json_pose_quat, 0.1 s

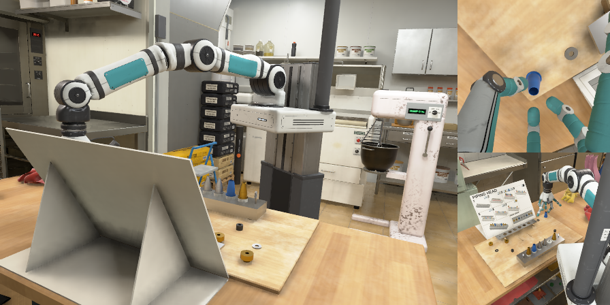R 777 170 76, 0 0 -100, 83 56 0, 36, tips 0 -26 147, 113 -36 129, 16 21 147, -15 21 146, -113 -37 129. Base. Camera 830 1071 361, -48 -85 -19, -87 48 6
{"arm": {"position": [0.777, 0.170, 0.076], "rotation": [0.001, -0.466, -0.885, 0.001], "gripper": 0.036, "thumb": [0.000, -0.026, 0.147], "index": [0.113, -0.036, 0.129], "middle": [0.016, 0.021, 0.147], "ring": [-0.015, 0.021, 0.146], "little": [-0.113, -0.037, 0.129]}, "base": [0.000, 0.000, 0.000]}

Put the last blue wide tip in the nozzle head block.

{"arm": {"position": [0.777, 0.170, 0.064], "gripper": 0.037, "thumb": [0.000, -0.027, 0.147], "middle": [0.015, 0.022, 0.147], "ring": [-0.016, 0.022, 0.147], "little": [-0.113, -0.036, 0.129]}}
